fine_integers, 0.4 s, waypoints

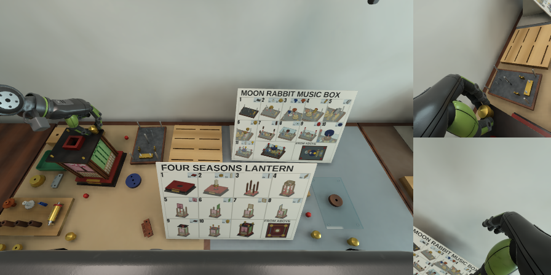R 530 -289 571, -1 0 -100, 100 0 -1, 96, tips 15 -12 123, 21 106 124, 4 106 125, -13 107 122, -28 104 102. L 458 380 216, 0 0 -100, -80 60 0, 18, tips 16 -28 124, 23 -61 125, 6 -61 125, -10 -42 56, -22 -41 51. Base. Head 0 55. Camera 95 1 683, 57 0 -82, 0 -100 0
52982,-28903,57131,-22176,-22208,81,9600,1496,-1207,12305,2110,10568,12423,398,10636,12531,-1252,10673,12161,-2813,10439,10221,45818,37953,21578,-14035,28055,18,1797,1593,-2842,12408,2347,-6143,12537,647,-6135,12550,-1009,-4223,5612,-2186,-4139,5077,0,0,0,11,9605

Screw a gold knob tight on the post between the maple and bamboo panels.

52971,-28996,57130,-22158,-22334,156,9600,1492,-1200,12307,2112,10562,12425,393,10631,12533,-1256,10666,12164,-2816,10434,10224,45858,37822,21587,-3947,31068,16,357,1610,-3939,12132,2240,-5497,12347,632,-5587,12349,-963,-4104,5709,-2147,-4140,5065,-5,-2,-1,-17,9581
